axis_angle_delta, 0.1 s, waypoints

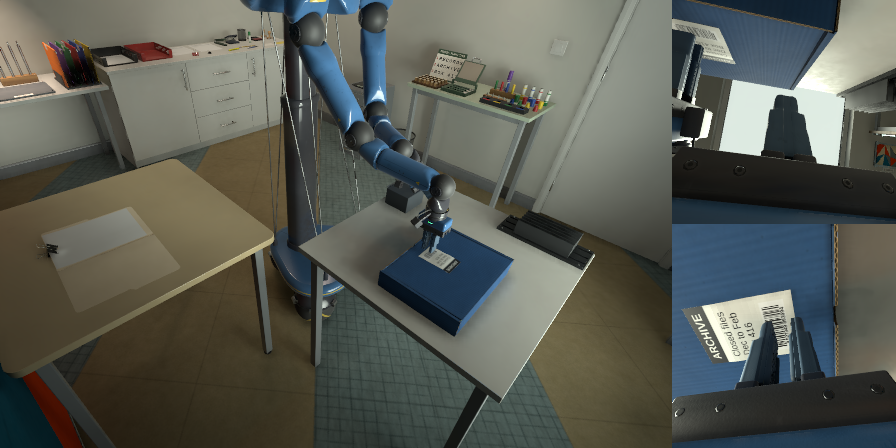R 637 -295 91, 3 -1 -100, -98 18 -3, 16. L 594 -150 166, 78 -14 -61, 17 98 0, 0. Base. Camera 854 -1239 856, -42 68 -60, 83 55 5

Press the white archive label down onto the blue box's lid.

right position: 0.0 0.0 0.0; rotation: -0.40 -0.92 0.03 0.9
left position: 0.0 0.0 -0.1; gripper: 0.0
base: 0.0 0.0 0.0
